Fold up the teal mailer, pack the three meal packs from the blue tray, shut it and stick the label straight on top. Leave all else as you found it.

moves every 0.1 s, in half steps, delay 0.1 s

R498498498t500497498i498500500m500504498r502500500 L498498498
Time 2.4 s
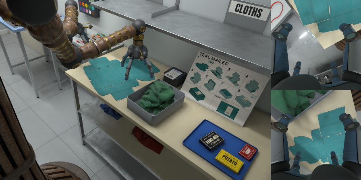C538 R507683535500600500417500555195t500390679i609500679m500609679r391500679e425628472 L401679601500600500583500444195t500610679i610500679m500390679r390500679e409615497

Rt500485492i492500502m500514493r508500502
Ri481500505m500515492r519500505
Ri481500505m500515492r519500505
Ri481500504m500514491r519500504
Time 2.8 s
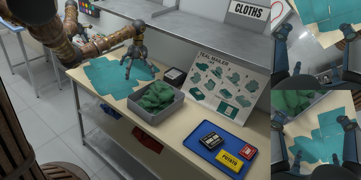C538 R507683535500600500417500556195t500376671i594500683m500624671r406500683e425628472 L400679601500600500583500444195t500610679i610500679m500390679r390500679e409615497

Rt500499499i481500502m500514491r519500502
Ri481500502m500512492r519500502
Ri484500501m500507494r516500501
Ri486500501r514500501
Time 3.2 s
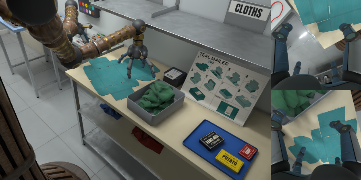C538 R507683535500600500417500556195t500375671i572500686m500639662r428500686e425628472 L401679601500600500583500444195t500610679i610500679m500390679r390500679e409615497

Ri486500501r514500501
Ri487500500r513500500
Ri487500500m500502499r513500500
Ri487500499r513500499
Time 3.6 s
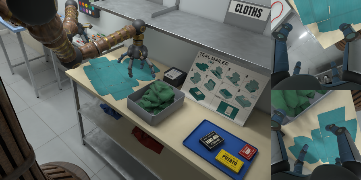C538 R507683535500600500417500556195t500375670i554500686m500639661r446500686e425628472 L401679601500600500583500444195t500610679i610500679m500390679r390500679e409615497

Rt500499500i487500499r513500499
Rt500498500i487500499r513500499
Rt500498500i488500499r512500499
R498498496t500498499i488500498r512500498
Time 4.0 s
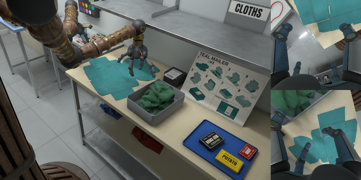C538 R507683535500600500417500556195t500373670i540500685m500640661r460500685e425628472 L401679601500600500583500444195t500610679i610500679m500390679r390500679e409615497

Rt500498499i487500497r513500497
Rt500498499i487500497r513500497
Ri488500497r512500497
Rt500498500i488500497r512500497
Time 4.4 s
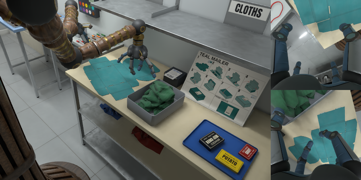C538 R507683535500600500417500556195t500371669i523500682m500640661r477500682e425628471 L401679601500600500583500444195t500610679i610500679m500390679r390500679e409615497

Rt500498500i490500497r510500497 Lt500500499i498500500m500488494r502500500
Lt500483505i481500505m500485493r519500505
Rt500499500 Lt500471508m500484492
Rt500500499 Lt500471507i481500504m500486492r519500504
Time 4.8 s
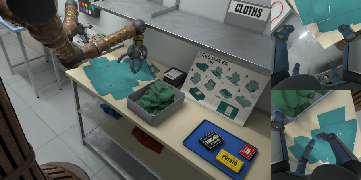C538 R507683535500600500417500556195t500368669i515500679m500640661r485500679e425628472 L401679601500600500583500444194t500588685i594500683m500375671r406500683e409615497

Lt500471504i481500503m500489492r519500503
Lt500470501i481500502m500490492r519500502
Lt500471499i484500502m500491493r516500502
Rt500499500 Lt500471496i485500501r515500501
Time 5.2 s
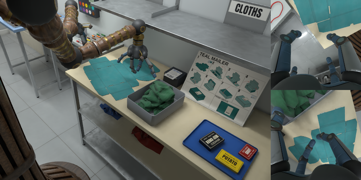C538 R507683535500600500417500556195t500369668i515500679m500640661r485500679e425628472 L401679601500600500583500444169t500551687i573500686m500362662r427500686e409615497

Lt500475496i486500501r514500501
Lt500479497i486500501r514500501
Lt500481496i487500500r513500500
Lt500484496i487500500r513500500
